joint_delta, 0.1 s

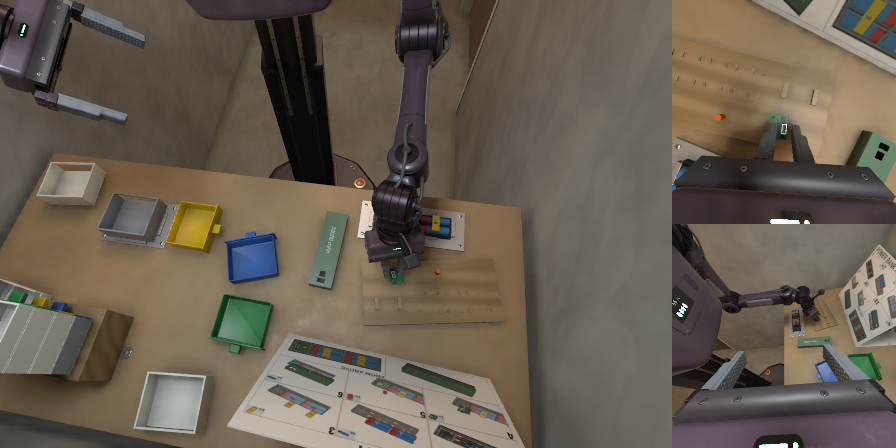R joints -38 73 60 141 -69 45 -109, 299 -173 449, 1 81 -59, 97 -14 -19, 110. L joints -6 13 -11 95 -13 -68 34, 478 212 44, 33 4 -94, 12 -99 0, 20. Torso joints 874. Base. Camera 692 113 806, -40 -3 -92, 4 100 -5

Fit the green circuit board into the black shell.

R500499500500499500500500 L502502496491504507500480 B500500500
